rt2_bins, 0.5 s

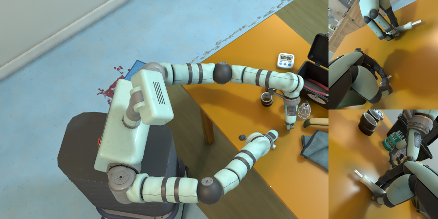R 637 93 757, 1 3 -100, 57 82 3, 12, tips 12 24 105, 20 47 106, 6 49 106. L 704 187 744, 0 0 -100, -21 98 0, 0, tips 15 -32 90, 16 -43 92, 5 -37 58. Camera 590 -672 2479, -21 44 -87, 97 18 -14

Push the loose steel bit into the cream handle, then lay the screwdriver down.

0 127 128 131 128 128 128 255 128 128 128 128 128 128 128 128 128 128 128 134 128 128 128 255 128 128 128 128 128 128 128 127 126
